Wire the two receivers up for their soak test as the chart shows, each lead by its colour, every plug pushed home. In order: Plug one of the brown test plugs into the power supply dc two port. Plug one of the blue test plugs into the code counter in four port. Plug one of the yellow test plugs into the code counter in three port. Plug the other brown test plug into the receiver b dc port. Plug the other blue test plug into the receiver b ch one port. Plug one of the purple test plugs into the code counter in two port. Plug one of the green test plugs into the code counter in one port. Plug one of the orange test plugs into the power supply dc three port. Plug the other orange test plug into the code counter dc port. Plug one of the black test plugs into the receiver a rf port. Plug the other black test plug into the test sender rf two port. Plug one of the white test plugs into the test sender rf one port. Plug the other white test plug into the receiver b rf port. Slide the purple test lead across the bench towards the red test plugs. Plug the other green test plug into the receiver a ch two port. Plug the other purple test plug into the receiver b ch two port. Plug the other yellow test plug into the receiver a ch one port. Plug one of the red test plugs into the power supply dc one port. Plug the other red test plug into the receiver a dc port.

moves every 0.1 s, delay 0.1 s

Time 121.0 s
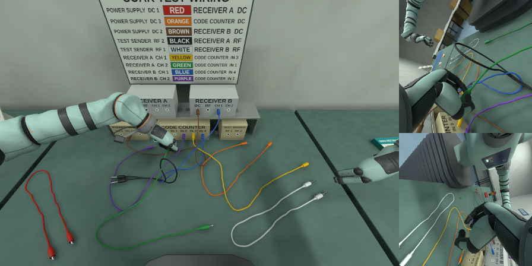C547 R586587295488594532406499467009t515524590i515554592m506537562e629527223 L472608331509598519407501538001t515471590i516452592m506462552e391557288 E500539

L489503521499483500500
L492506519499484500500
L495510516499487500500
L500521516500492500500
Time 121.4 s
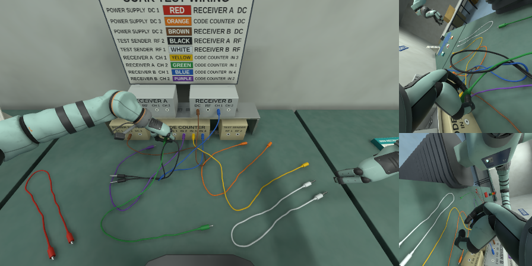C547 R586587295488594532406500467009t515524590i515554592m506537562e629527223 L467610341503598518401501511001t515471590i516452592m506462552e392557288 E500539

L505531516501496500500
L508533513
L509529511
L508519510
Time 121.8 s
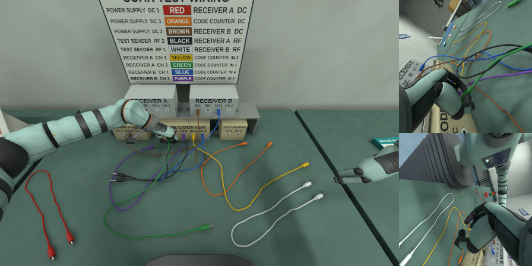C547 R586587295488594532406500467009t515524590i515554592m506537562e629527223 L468621348501599517400501501001t515471590i516452592m506462552e397565291 E500539

L505509508
L503503505
L501500502
L500499500
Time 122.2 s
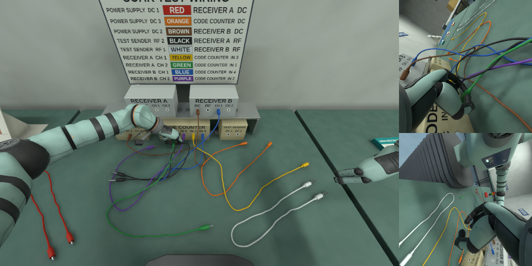C547 R586587295488594532406500467009t515524590i515554592m506537562e629527223 L471629353501599517400501501001t515471590i516452592m506462552e403569293 E500539

hold
hold
hold
L498498503499501501500
L497497506498502501500
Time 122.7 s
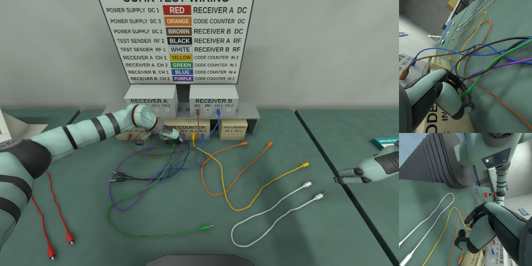C547 R586587295488594532406499467009t515524590i515554592m506537562e629527223 L471629354501598517400501501001t515471590i516452592m506462552e403569293 E500539

L497497507
L499498506
L499498504
L499498504
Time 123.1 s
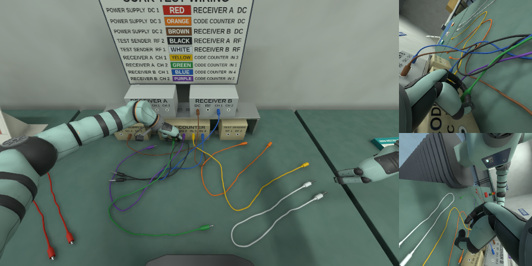C547 R586587295488594532406499467009t515524590i515554592m506537562e629527223 L470629357500599515400500503001t515471590i516452592m506462552e406568295 E500539

L499498504501499500500
L499498502502498500500
L499499501502498500500
L499499501502499500500
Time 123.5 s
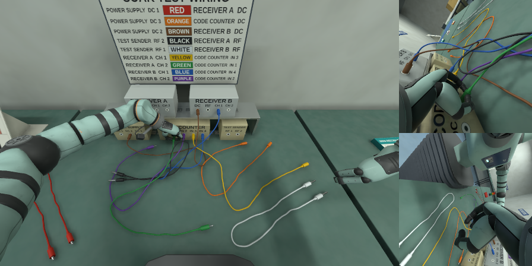C547 R586587295488594532406499467009t515524590i515554592m506537562e629527223 L470628358500599516400500502001t515471590i516452592m506462552e407568296 E500539

hold
hold
L498498502500500499500
L498498503500501499500
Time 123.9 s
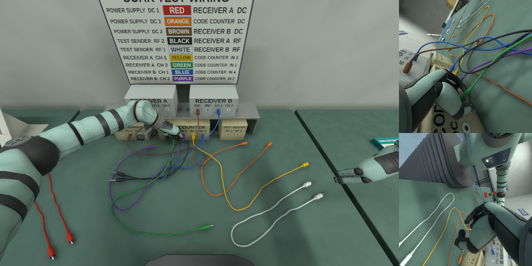C547 R586587295488594532406499467009t515524590i515554592m506537562e629527223 L470629359500598518400499500001t515471590i516452592m506462552e407569296 E500539

L498498504500502500500
L498498505500503500500
L498498504500503500500
L498498504500503500500
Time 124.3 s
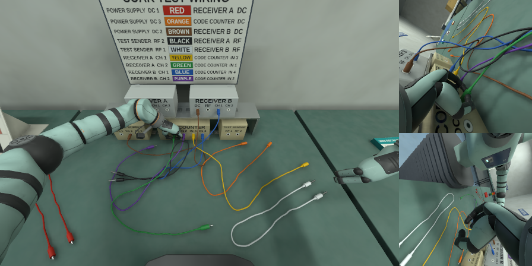C547 R586587295488594532406500467009t515524590i515554592m506537562e629527224 L470629361501598518400500504001t516471590i516452592m506462552e409569297 E500539

L498498505500503500500
L498498506501503500500
L498499507501503500500
L498499508501502500500
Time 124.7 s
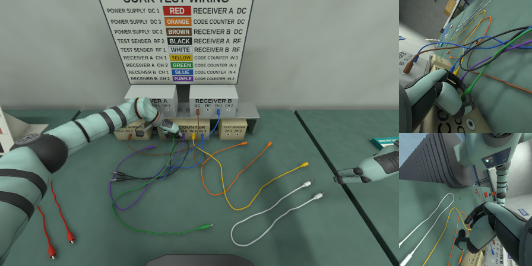C547 R586587295488594532406500467009t515524590i515554592m506537562e629527224 L470629362502598518400500508001t517471590i516452592m506462552e411569298 E500539

L498499507501501500500
L497498507
hold
hold
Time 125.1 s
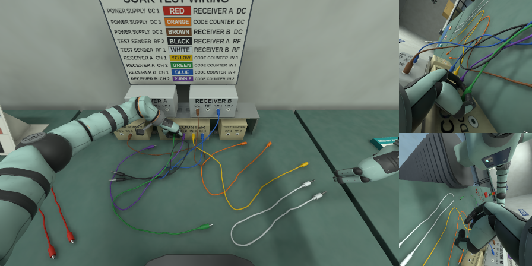C547 R586587295488594532406500467009t515524590i515554592m506537562e629527225 L470629364502598518401500511001t518471590i516452592m506462552e413569299 E500539

hold
L497499503t499489495i502512494
L497498500t499500500i500501500
L497499498t500501500i500499500
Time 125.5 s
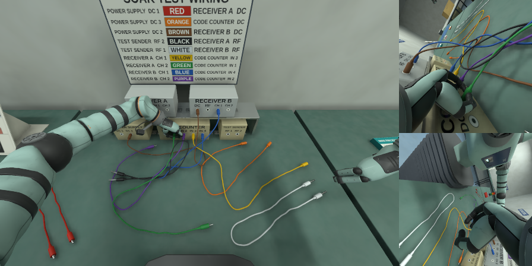C547 R586587295488594532406500467009t515524590i515554592m506537562e629527225 L470629364502598519401500511001t519471590i516452592m506462552e413569299 E500539

L497499497t500502500
L498499495t500502499i500499499
L498497494t500503500i500499499
L498488494t500504500i500497499
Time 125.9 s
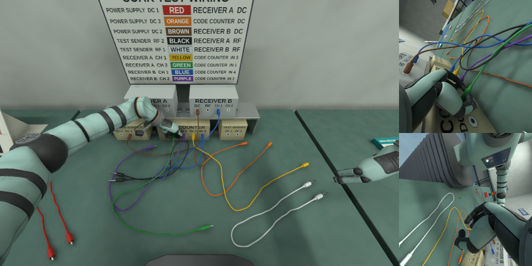C547 R586587295488594531406499467009t515524590i515554592m506537562e629527223 L470628362502598519401500511004t518472590i515449592m506462552e410569297 E500539

L498477495t500502500
L492466491t500501500i500497500m500500502
L486461485500501499500t498500500m500501505
L478462478501502499500t497500501
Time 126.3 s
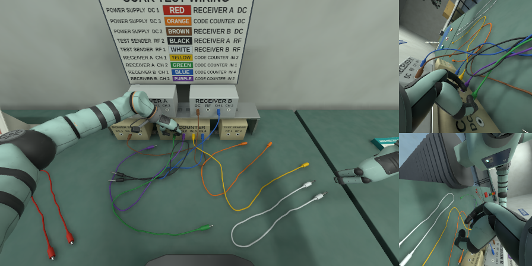C547 R586587294488594532406499467009t515524590i515554592m506537562e629527223 L468619359502598519401500510008t518475589i515446591m506462553e405563296 E500539

L471468471501503500500i499500500m500500505
L468475467501504500500m499500505
L466481464502505499500
L466484462502505499500t499500500m500501503
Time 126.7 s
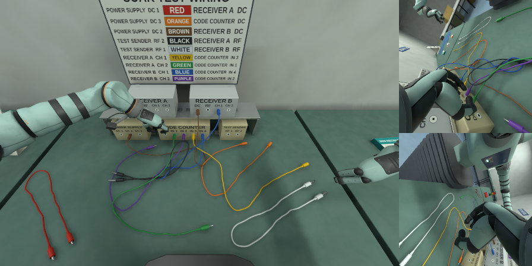C547 R586587295488594532406499467009t515524590i515554592m506537562e629527223 L459607350503598521401500513009t516475590i515445592m506463558e389555287 E500539

L466486461501504499500m500500502
L466487462501504499500
L466487462502505499500m500500501
L466486462502505499500
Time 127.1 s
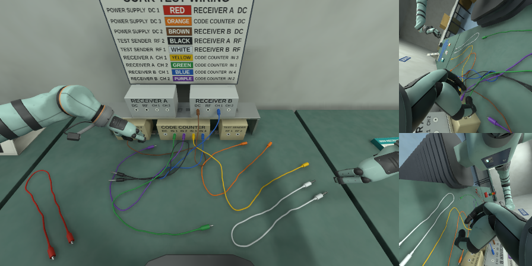C547 R586587295488594532406499467009t515524590i515554592m506537562e629527223 L442599331505597526402500520008t515475590i514445592m505463562e375549270 E500539

L466486462502505499500
L466487462502505499500
L466487461501504500500
L466487461501504500500
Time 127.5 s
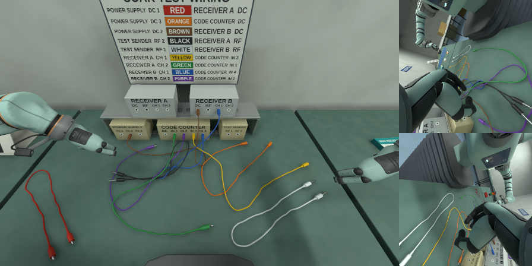C547 R586587295488594532406499467009t515524590i515554592m506537562e629527224 L428594315509595530404500527008t515475590i514445592m505464562e367537249 E500539

L467487463502505499500
L471488467501504499500
L476490472501503499500
L486494484
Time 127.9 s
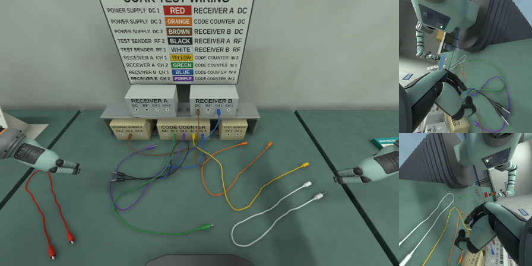C547 R586587295488594532406500467009t515524590i515554592m506537562e629527224 L415589301511594532405500532008t515475590i514445592m505464562e369521230 E500539

hold
L498499499
hold
hold
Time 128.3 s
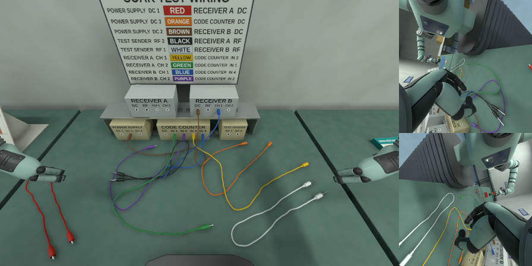C547 R586587295488594532406500467009t515524590i515554592m506537562e629527224 L410587296512594533406500534008t515475590i514445592m505464562e371517227 E500539

R501500499499501499500
R503504499497504496500
R507510500494508491500
R510515501492513486500
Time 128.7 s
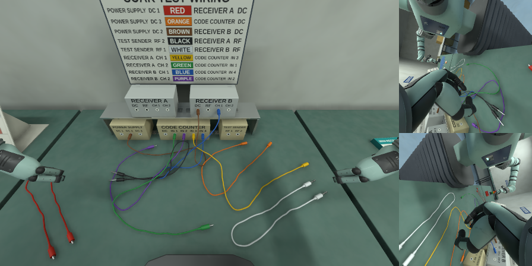C547 R587588295492595530405501469009t515524590i515554592m506537562e629526225 L410587295512594532406500534008t515475590i514445592m505464562e371517226 E500539

R512518504493517482500
R513519507495521481500e499495514
R512518509498525482500e499496515
R508517513502527484500
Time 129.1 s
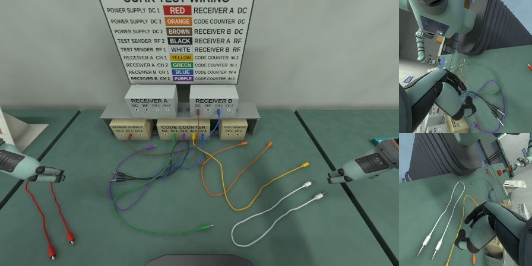C547 R593597297522596517403524493009t515524590i515554592m506537562e629525229 L410587295512594532406500534008t515475590i514445592m505464562e371517226 E500539

R502516517507527487500
R495514520511526493500
R488511521514524499500
R482508520516522505500e502513513
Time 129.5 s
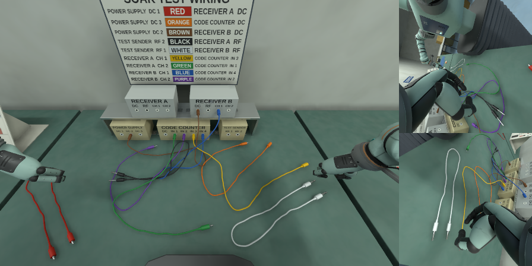C547 R595605305545589510415539534009t515524590i515554592m506537562e630527237 L410588295512594532406500534008t515475590i514445592m505464562e371517227 E500539

R477504517516518509500e502515509
R474503514515516513500e503515506
R476500511512512514500
R480498507509508513500
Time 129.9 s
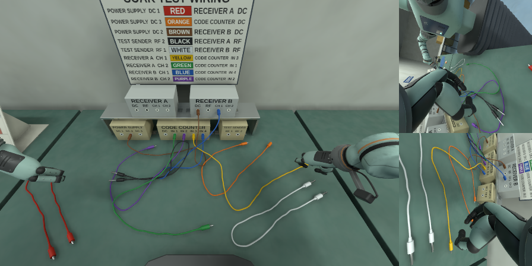C547 R585608313538591517426519565009t515524590i515554592m506537562e631533241 L410587295512594532406500534008t515475590i514445592m505464562e371517226 E500539

R484498504507505510500
R490498501504503506500
hold
R499498499501500501500
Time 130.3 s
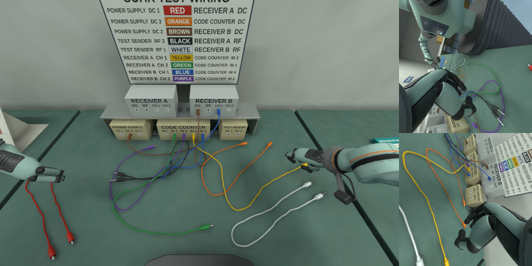C547 R578608315526594523431502572009t515524590i515554592m506537562e631535242 L410587295512594532406500534008t515475590i514445592m505464562e371517226 E500539

R500499500
hold
hold
hold
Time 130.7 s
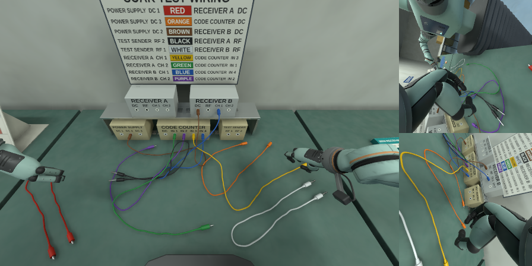C547 R578608316525594524431500572009t515524590i515554592m506537562e631535242 L410587295512594532406500534008t515475590i514445592m505464562e371517226 E500539

R500502517t500496500i500504500
R501507536e500532524
R501510545e496537530 L501499500
R500511549500500500500e491531535
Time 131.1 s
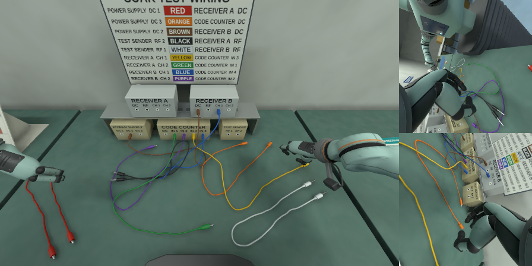C547 R578610326525594523431500572013t515521590i514557592m506537562e631542248 L410587295512594532406500534008t515475590i514445592m505464562e371517227 E500539

R500510551e488528535
R500511550
R500512547
R500516541
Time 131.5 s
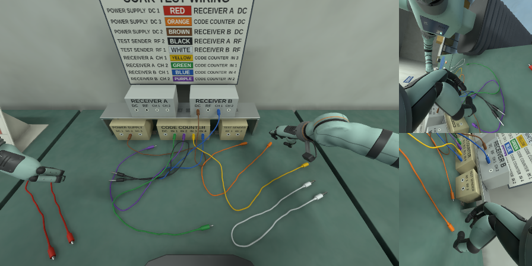C547 R578616349524594523431500572014t515521590i514558592m506537562e626555263 L410587295512594532406500534008t515475590i514445592m505464562e371517226 E500539

R500519525
R500519510
R501512503
R501504500
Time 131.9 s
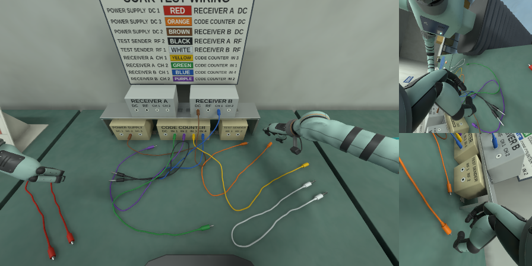C547 R578624358524594523431500572014t515521590i514558592m506537562e620563271 L410587295512594532406500534008t515475590i514445592m505464562e371517226 E500539

R500500499
hold
hold
R499509499500499500500
R498519498500497500500
